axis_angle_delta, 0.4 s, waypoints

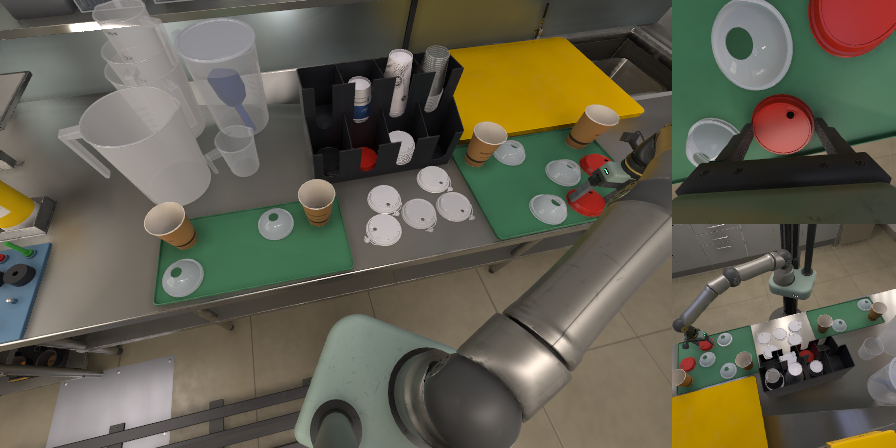R 667 -335 23, -2 8 -100, 31 -95 -8, 88. Base. Head 20 60. Camera -5 173 672, 47 17 -87, 35 -94 0

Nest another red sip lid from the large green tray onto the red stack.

position: -0.2 0.6 3.2; rotation: -0.08 -0.04 -1.00 0.8; gripper: 8.2
base: 0.0 0.0 0.0
